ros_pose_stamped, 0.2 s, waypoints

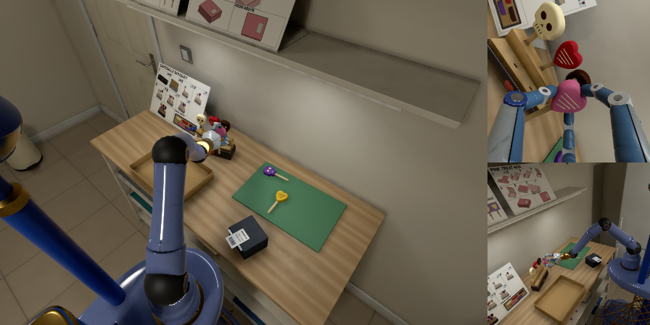R 642 406 190, 83 42 -37, 56 -68 49, 44, tips 0 -29 146, 25 15 146, -27 16 146. Base. Camera 12 -321 1026, 50 46 -74, 67 -74 -1
pose: {position: {x: 0.6422, y: 0.4059, z: 0.1903}, orientation: {x: 0.723, y: 0.402, z: 0.561, w: 0.024}}
gripper: {position: 0.0443}
thumb: {thumb_x: 0.0000, thumb_y: -0.0294, thumb_z: 0.1463}
index: {index_x: 0.0255, index_y: 0.0147, index_z: 0.1464}
middle: {middle_x: -0.0273, middle_y: 0.0160, middle_z: 0.1465}
base: {forward: 0.0000, left: 0.0000, turn_left: 0.000}

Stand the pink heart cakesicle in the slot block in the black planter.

pose: {position: {x: 0.6421, y: 0.4336, z: 0.1962}, orientation: {x: 0.705, y: 0.377, z: 0.600, w: 0.029}}
gripper: {position: 0.0294}
thumb: {thumb_x: 0.0000, thumb_y: -0.0189, thumb_z: 0.1426}
index: {index_x: 0.0111, index_y: 0.0060, index_z: 0.1408}
middle: {middle_x: -0.0132, middle_y: 0.0082, middle_z: 0.1416}
base: {forward: 0.0000, left: -0.0001, turn_left: 0.000}
